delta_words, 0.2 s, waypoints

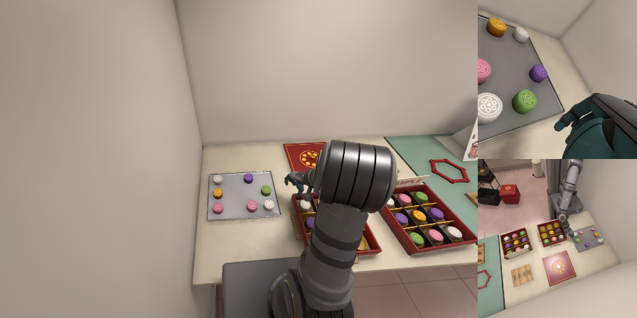R 208 631 419, 0 100 -1, -53 1 85, 32, tips 13 9 104, 12 70 106, 5 36 62. Base. Head -5 48. Camera 731, 0 74 68, 100 0 0

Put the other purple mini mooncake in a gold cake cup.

R left 55 down 1 away 38 tipaway 1 cw 4t500500500i500500500m500500499 B500500500 E499500
